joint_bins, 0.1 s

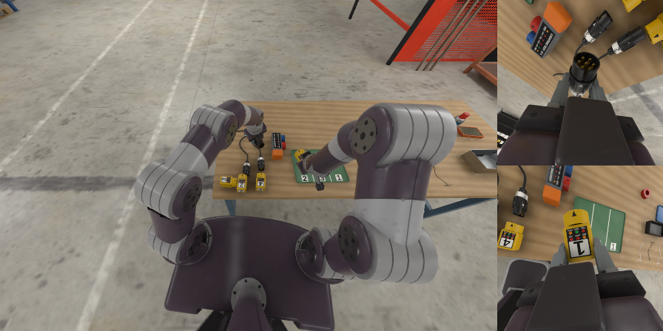R joints -2 -1 41 124 21 -21 -51, 426 -203 1078, 58 -10 -81, 40 -83 39, 49. L joints -19 24 50 57 -6 30 -117, 564 27 1045, 33 -5 -94, -58 78 -25, 39. Torso joints 828. Camera 10 6 1689, 52 6 -85, 10 -99 0

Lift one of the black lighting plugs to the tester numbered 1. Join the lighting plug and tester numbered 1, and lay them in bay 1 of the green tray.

128 131 117 130 138 133 108 107 123 133 122 123 137 131 127 79 128
